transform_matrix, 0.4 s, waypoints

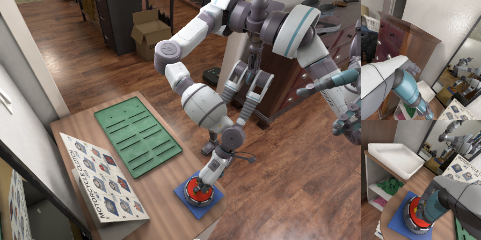R 752 241 92, 3 0 -100, 99 -13 3, 7, tips 20 38 153, 24 76 155, 9 56 79. L 598 407 557, 67 -50 -54, -64 -76 -9, 119, tips 21 14 152, 30 -130 154, 6 -130 154. Base. Camera 1135 363 899, -54 -41 -73, -64 76 5
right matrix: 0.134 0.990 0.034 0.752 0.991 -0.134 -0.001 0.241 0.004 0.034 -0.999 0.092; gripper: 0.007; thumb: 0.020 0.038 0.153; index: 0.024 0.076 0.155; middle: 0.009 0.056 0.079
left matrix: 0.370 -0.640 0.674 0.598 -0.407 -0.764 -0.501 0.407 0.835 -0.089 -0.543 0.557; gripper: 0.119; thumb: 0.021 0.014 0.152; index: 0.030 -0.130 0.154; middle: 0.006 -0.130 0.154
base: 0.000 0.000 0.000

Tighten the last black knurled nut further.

right matrix: 0.307 0.951 0.032 0.752 0.952 -0.307 -0.008 0.241 0.003 0.033 -0.999 0.092; gripper: 0.000; thumb: 0.027 0.060 0.146; index: 0.028 0.055 0.147
left matrix: 0.373 -0.638 0.673 0.598 -0.407 -0.765 -0.500 0.407 0.834 -0.088 -0.545 0.557
